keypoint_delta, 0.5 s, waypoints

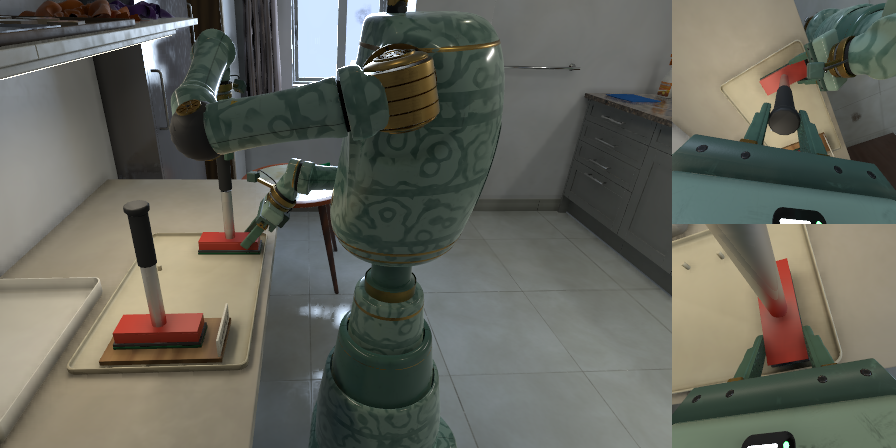R -204 529 956, -63 78 -3, -5 -1 100, 50. L -249 309 952, -1 100 0, 80 0 -60, 37. Base. Camera 1427, 1 45 89, 100 -3 0

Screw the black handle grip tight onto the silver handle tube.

R499501500501500510502501490 L502501501450500488551501512
